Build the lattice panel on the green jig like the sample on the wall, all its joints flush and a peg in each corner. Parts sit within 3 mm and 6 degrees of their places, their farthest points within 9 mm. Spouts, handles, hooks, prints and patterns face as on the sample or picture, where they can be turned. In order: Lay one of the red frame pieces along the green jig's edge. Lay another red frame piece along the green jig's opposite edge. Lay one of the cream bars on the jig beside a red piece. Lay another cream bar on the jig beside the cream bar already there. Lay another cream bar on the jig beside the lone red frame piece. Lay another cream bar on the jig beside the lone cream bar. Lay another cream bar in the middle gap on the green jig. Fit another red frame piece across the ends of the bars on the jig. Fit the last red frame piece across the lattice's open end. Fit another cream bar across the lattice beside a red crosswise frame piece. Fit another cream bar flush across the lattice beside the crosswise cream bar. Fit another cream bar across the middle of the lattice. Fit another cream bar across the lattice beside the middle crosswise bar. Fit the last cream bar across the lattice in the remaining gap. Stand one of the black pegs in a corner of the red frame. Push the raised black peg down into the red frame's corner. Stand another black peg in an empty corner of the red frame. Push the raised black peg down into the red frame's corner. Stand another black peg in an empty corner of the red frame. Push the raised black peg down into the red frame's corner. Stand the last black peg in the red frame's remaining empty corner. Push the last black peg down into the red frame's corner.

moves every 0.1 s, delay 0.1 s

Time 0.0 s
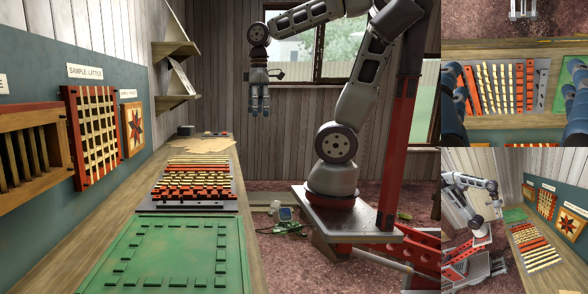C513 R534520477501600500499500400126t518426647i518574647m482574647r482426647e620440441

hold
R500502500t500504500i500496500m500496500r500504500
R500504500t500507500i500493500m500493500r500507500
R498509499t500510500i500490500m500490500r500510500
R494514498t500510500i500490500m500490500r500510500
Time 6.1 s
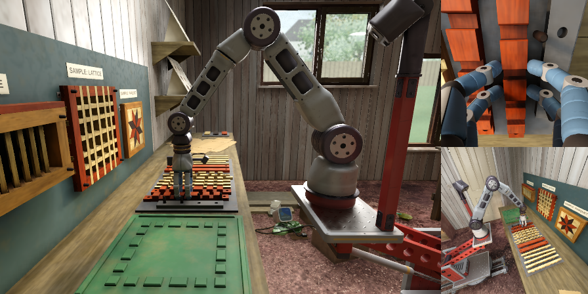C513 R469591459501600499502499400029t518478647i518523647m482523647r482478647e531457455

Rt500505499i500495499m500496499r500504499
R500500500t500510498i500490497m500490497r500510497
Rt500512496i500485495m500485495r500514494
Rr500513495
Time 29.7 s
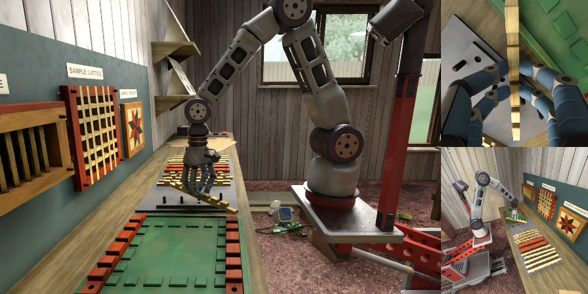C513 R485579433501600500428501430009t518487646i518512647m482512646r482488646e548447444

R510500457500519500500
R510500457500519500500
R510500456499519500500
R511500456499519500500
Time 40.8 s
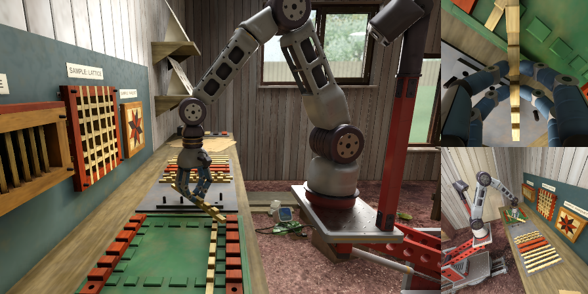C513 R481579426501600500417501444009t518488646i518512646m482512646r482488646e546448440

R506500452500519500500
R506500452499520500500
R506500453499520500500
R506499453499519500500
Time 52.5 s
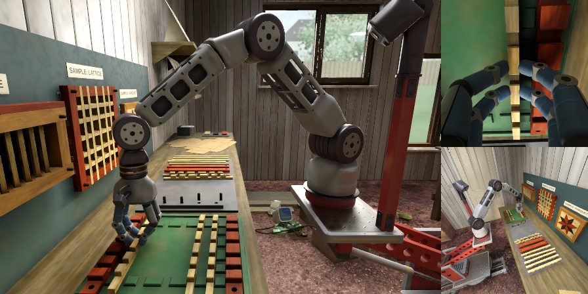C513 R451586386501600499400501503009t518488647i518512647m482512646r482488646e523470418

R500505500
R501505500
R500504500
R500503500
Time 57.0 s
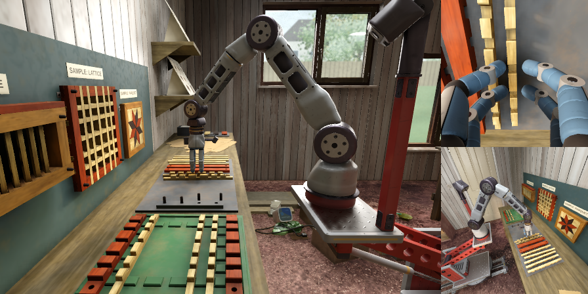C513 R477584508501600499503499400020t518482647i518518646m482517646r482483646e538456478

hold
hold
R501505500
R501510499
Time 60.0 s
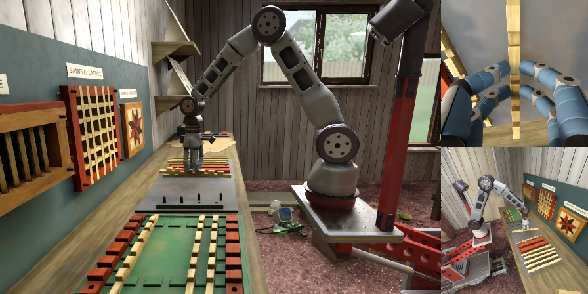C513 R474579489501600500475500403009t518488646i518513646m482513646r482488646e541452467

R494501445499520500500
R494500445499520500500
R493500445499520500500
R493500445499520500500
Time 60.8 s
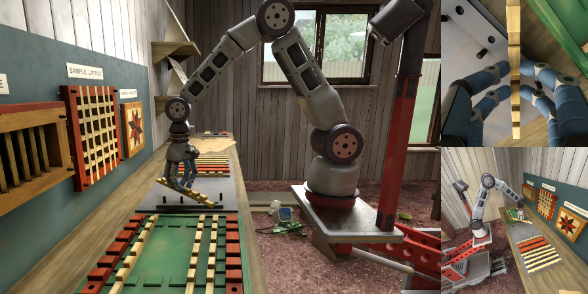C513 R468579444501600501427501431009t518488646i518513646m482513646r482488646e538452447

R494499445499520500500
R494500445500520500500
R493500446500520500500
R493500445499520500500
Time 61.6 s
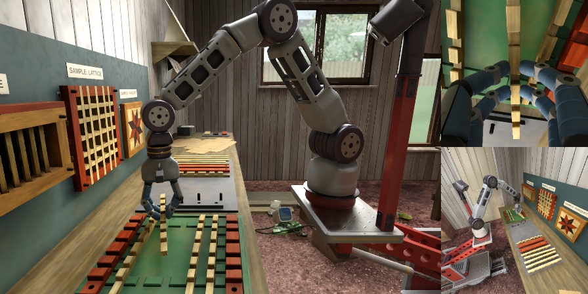C513 R462579400501600500402501481009t518488646i518513646m482513646r482488646e533459427

R497507469500514500500
R498512481499509500500
R499516491
R499515497
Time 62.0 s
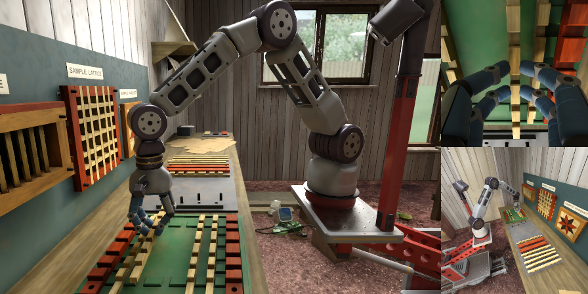C513 R461581386501600501400501501009t518488646i518513646m482513646r482488646e530464419

R500510500500500501500
hold
hold
hold
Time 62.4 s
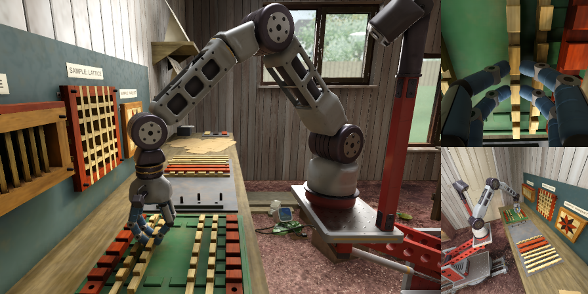C513 R461586385501600500400501502009t518488646i518513646m482513646r482488646e529466418

R501501500
R502503500
R502504500500500499500
R501504500
R500504500
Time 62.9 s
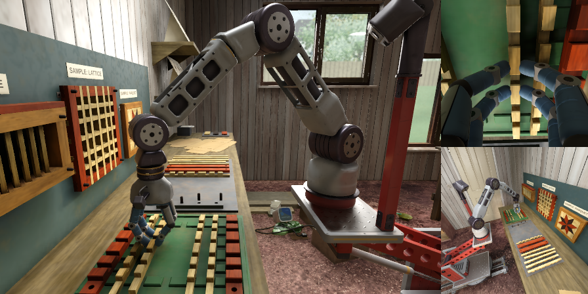C513 R461587385501600500400501502009t518488646i518513646m482513646r482488646e529466418

R500504500
R500505500
R500504500
hold
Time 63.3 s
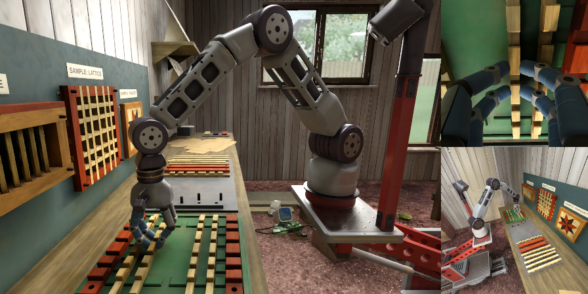C513 R461588385501600500400501502009t518488646i518513646m482513646r482488646e528467418

hold
Rt500506497i500492497m500490496r500509496
R500501500t500502499i500497499m500497499r500503499
Rt500499500i500501500m500501500r500499500
R500500500
Rt500499500i500501500m500501500
R500499500t500499500i500501500m500501500r500499500
R500492500t500498500i500502500m500502500r500498500
R500485501
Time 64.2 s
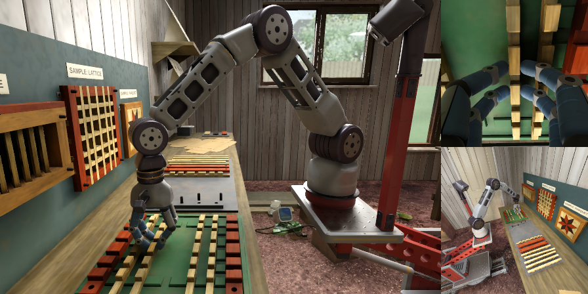C513 R461588385501600500400501502013t518486646i518515646m482515646r482486646e528467418

R501481506501498500500t500498500r500498500
R501482513501495500500m500501500r500498500
R502488526500489500500t500499500r500498500
R503496538500484500500t500499500
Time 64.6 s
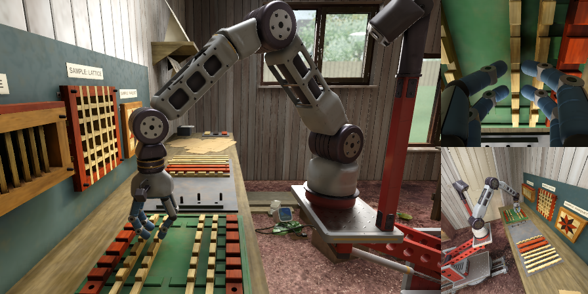C513 R462582388501600501400501499017t518484646i518517646m482517646r482484646e531463420

R504500550500481500500
R505500556500480500500
R504500559500481500500
R504500559500481500500
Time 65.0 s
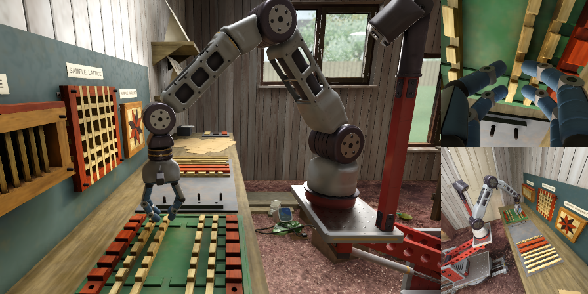C513 R463581406501600500403501475018t518483646i518517646m482517646r482483646e533458430

R505500559501481500500
R505500559501480500500
R505501559501480500500
R505500559500481500500
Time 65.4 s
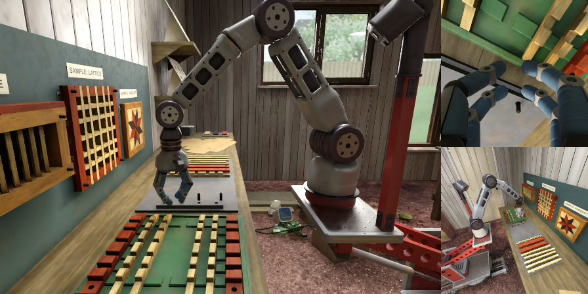C513 R466581430501600500414501450018t518483646i518517646m482517646r482483646e535455441

R504499559500481500500
R504500559501481499500
R504500559501480500500
R505500558501481500500
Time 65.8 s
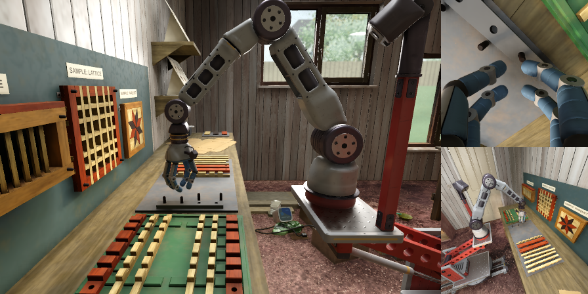C513 R468581454501600500430501428018t518483646i518517646m482517646r482483646e537453452

R505500559501481500500
R505501559501481500500
R505500559500480500500
R505500559500480500500
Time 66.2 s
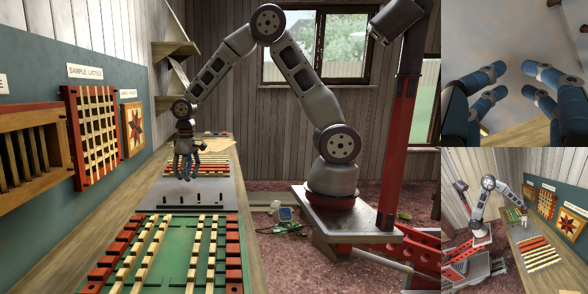C513 R470581478501600500452500412018t518483646i518517646m482517646r482483646e538453463

R504500559501481500500
R504500558501481500500
R504500552501481500500
R504500546500481500500
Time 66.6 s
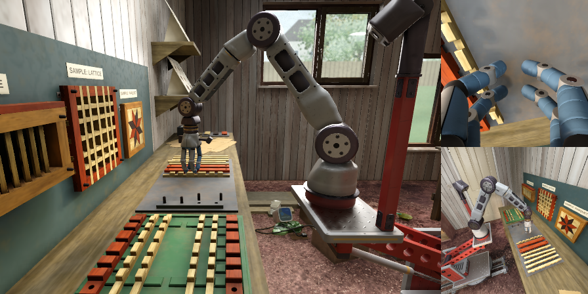C513 R472581502501600500477500403018t518483646i518517646m482517646r482483646e538455474

R503500533500485500500
R502501521501491500500
R501508509501496500500
R500514503
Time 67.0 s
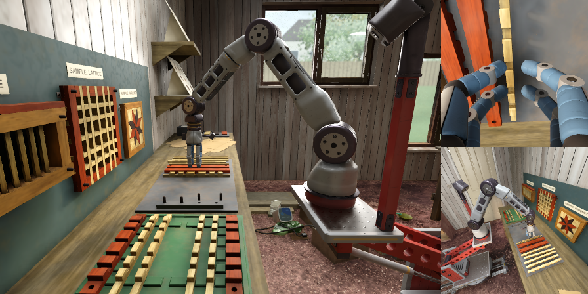C513 R474581516500600499498499400018t518483646i518517646m482517646r482483646e538458481

R500512500
hold
hold
hold
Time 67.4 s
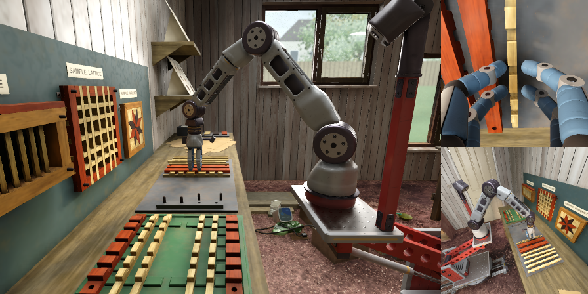C513 R474585517500600500499500400018t518483646i518517646m482517646r482483646e536459482

R500506499500500499500
R501513499
R501517500
R501514500
R500509500
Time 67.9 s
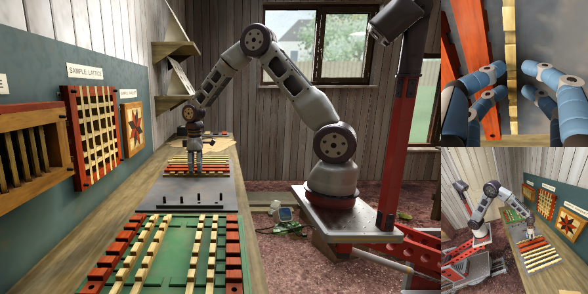C513 R474589517501600500499500400018t518483646i518517646m482517646r482483646e534461483

hold
hold
hold
Rt500502500i500498500m500497500r500503500
Rt500504500i500496500m500495500r500504500
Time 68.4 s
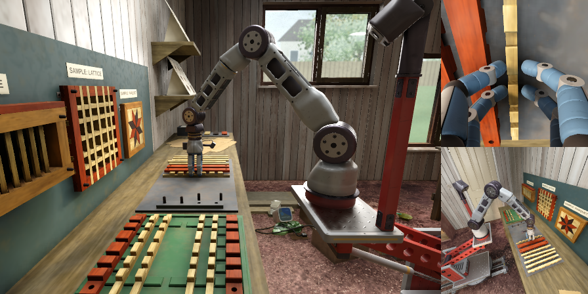C513 R474591517501600500499500400018t518483646i518517646m482517646r482483646e533462484

R500499501r500504500
Rt500504500i500496500m500495500r500504500
Rt500499500i500499500m500500499r500500501
Rt500502499i500496499m500495498r500505498
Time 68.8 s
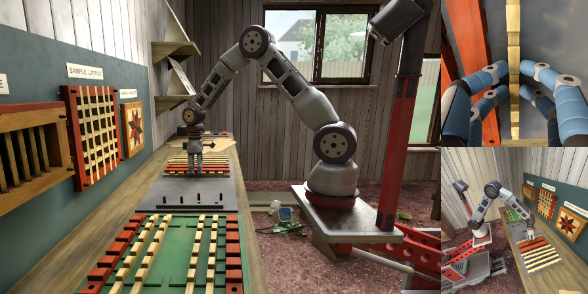C513 R474591517501600500499500400011t518486647i518514646m482513647r482486647e533462484

Rt500506497i500491496m500490495r500510495
Rt500509497i500488495m500486495r500514494
Rt500508497m500487495r500512495
hold
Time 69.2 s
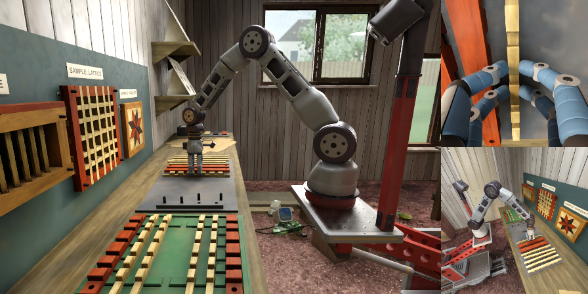C513 R474591517501600500499500400009t518487646i518512646m482512646r482487646e533462484

hold
R500499500
R500492500
R500481500
R500474497500501500500
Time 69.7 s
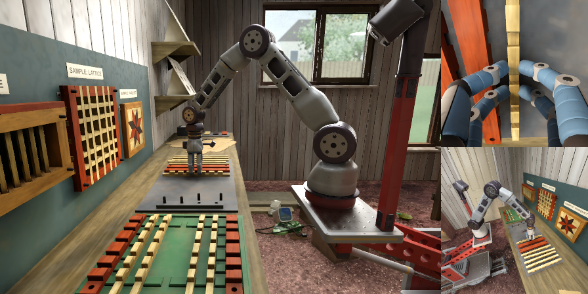C513 R474590517501600500499500400009t518487646i518512646m482512646r482487646e533461484

R500472491500503500500
R500478480500508500500
R500488468500514500500
R500497456499518500500
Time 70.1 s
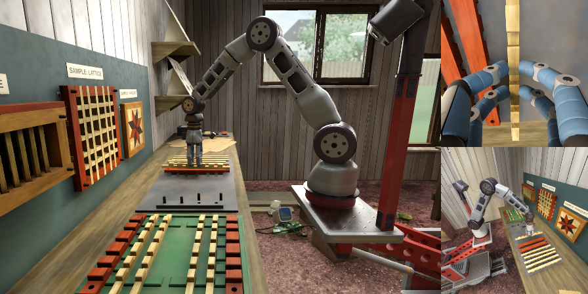C513 R474579512501600500491500400009t518487646i518512646m482512646r482487646e538456479

R500500447499519500500
R500500442500519500500
R500500440500519500500
R501500440499520500500
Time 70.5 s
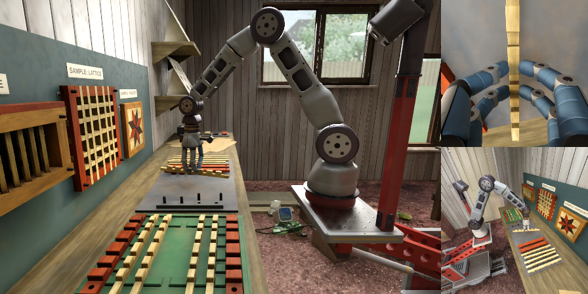C513 R474579490501600500465501406009t518487646i518512646m482512646r482487646e540453470

R501500441499520500500
R500500441499519500500
R500500441500519500500
R500500441500519500500
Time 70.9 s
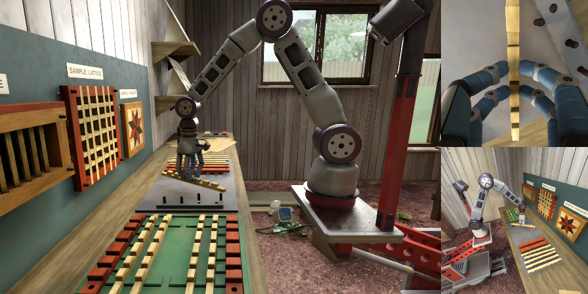C513 R474579469501600500444500417009t518487646i518512646m482512646r482487646e541451459

R500500441499520500500
R500500441499520500500
R501500441499519500500
R501500441499519500500
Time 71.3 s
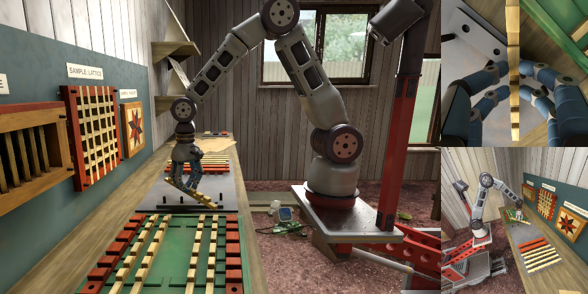C513 R473579442501600500422501438009t518487646i518512646m482512646r482487646e541450448

R500500441499519500500
R500500441500519500500
R501500441500520500500
R501499441499520500500
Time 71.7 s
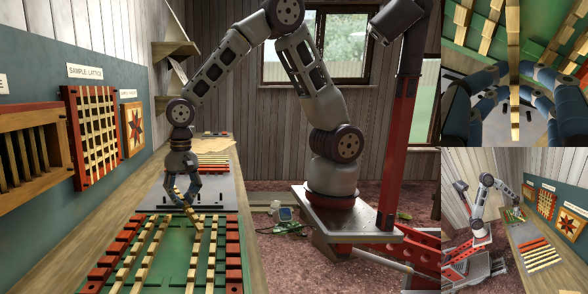C513 R473579421501600500409501458009t518487646i518512646m482512646r482487646e541452437

R500500441499519500500
R500500444499519500500
R500500450500519500500
R500503461500517500500r500511496
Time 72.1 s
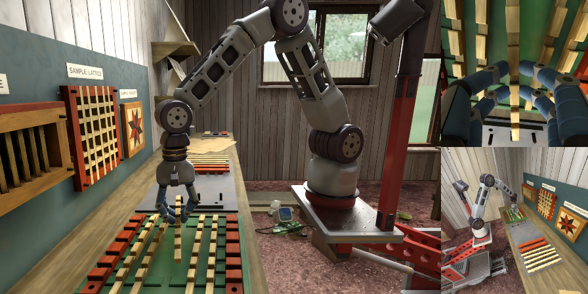C513 R473579395501600500401501487009t518487646i518512646m482512646r482487646e539455426

R500510473500512500500
R500515485499507500500
R500516494
R500512499
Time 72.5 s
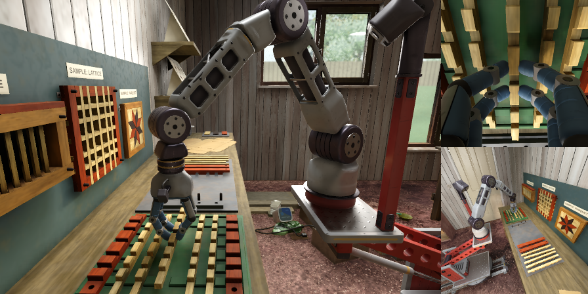C513 R473583385501600501400501503009t518487646i518512646m482512646r482487646e537459419

R500507501
hold
hold
hold
R501501500500499500500
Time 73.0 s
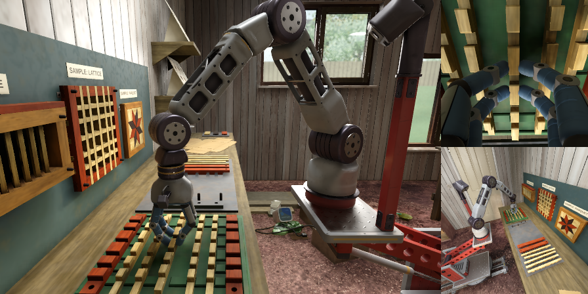C513 R473586385501600500400501502009t518487646i518512646m482512646r482487646e536460418

R503502500499499500500
R503503500
R501504501
R499505500
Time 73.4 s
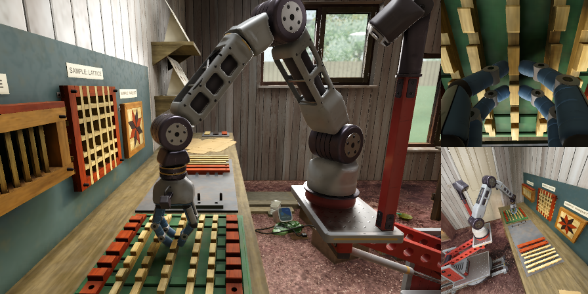C513 R474587385501600499400501502009t518487646i518512646m482512646r482487646e536460419

R499505500
R500504500
R500503500
hold
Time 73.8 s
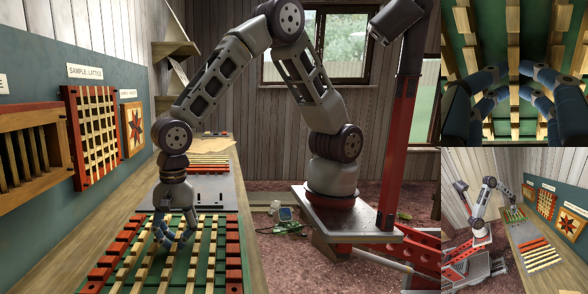C513 R474589385501600499400501502009t518487646i518512646m482512646r482487646e535461418

R500501500
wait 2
Rt500504498i500494498m500493497r500505498
R500500500t500499500i500499500m500499500r500501500
Ri500501500m500501500r500499500
hold
R500500500t500499500i500501500m500501500r500499500
R500498500i500501500m500501500r500499500
R500492500t500495500i500505500m500505500r500495500
R500485501500499500500t500491500i500509500m500510500r500492500
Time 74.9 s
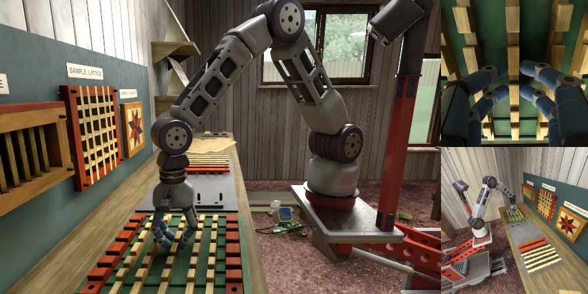C513 R474588385501600499400501502014t518485646i518514646m482514646r482485647e535461418

R500481506500497500500t500490500i500510500m500511500r500490500
R500482513500495500500i500508500
R500489526500490500500
R499496538500485500500
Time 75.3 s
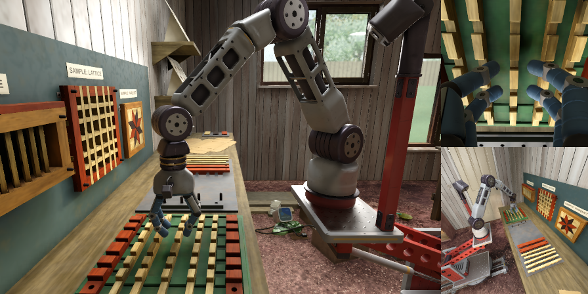C513 R474581389501600499400501496034t518474646i518525646m482525646r482475647e538458421

R499500549501483500500
R499500555501483500500
R499500558500482500500
R499500559500482500500
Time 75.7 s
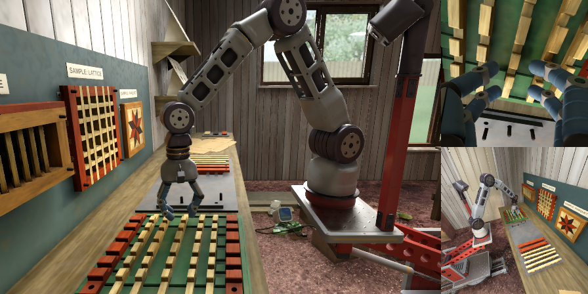C513 R474581409501600500404501473036t518474646i518526646m482526646r482474647e539454430

R500500559501482500500
R500500559501483500500
R499500559501483500500
R499501559501482500500
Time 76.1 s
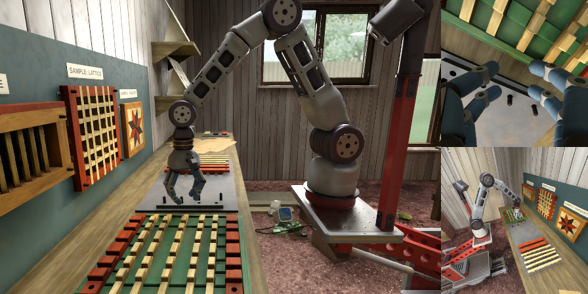C513 R474581433501600499413501450036t518474646i518526646m482526646r482474647e540451441

R499500558501482500500
R499500558500482500500
R499500558500483500500
R499500559501483500500
